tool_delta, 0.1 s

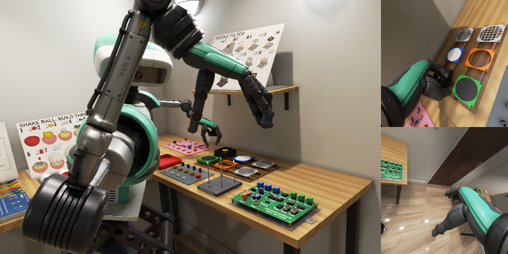R 54 102 471, 0 100 -1, 100 0 6, 96, tips 15 -12 123, 21 106 124, 4 106 125, -13 107 122, -28 104 102. L 70 389 1362, 1 100 0, -100 1 -5, 28, tips 15 -26 124, 24 -68 125, 6 -69 126, -10 -40 66, -22 -39 60. Base. Camera 486, -2 21 98, 100 9 0

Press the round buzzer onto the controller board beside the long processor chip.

R500500500 L445530500500500487501t500500500i500500500m500500500r500500500l500500500 B500500500
